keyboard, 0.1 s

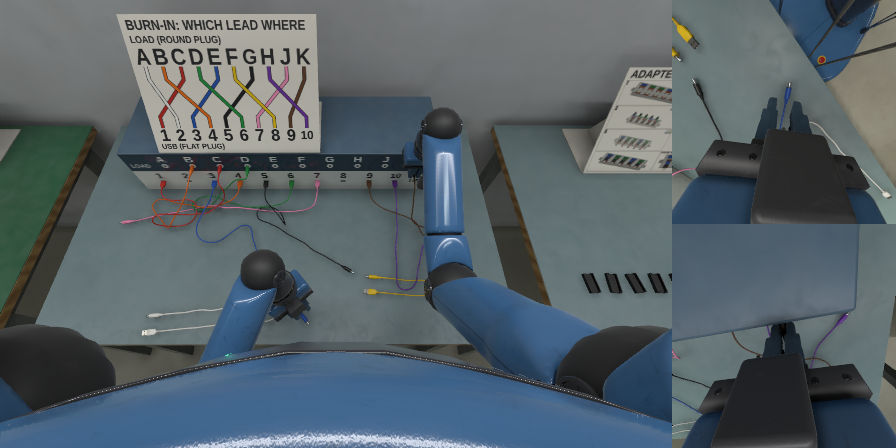R 211 679 521, 0 97 24, 100 0 0, 9. L -85 735 167, 18 98 -7, -76 10 -64, 21. Base. Head 0 62. Camera 803, 0 88 47, 100 0 0

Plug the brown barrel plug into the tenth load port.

R> w3 x9
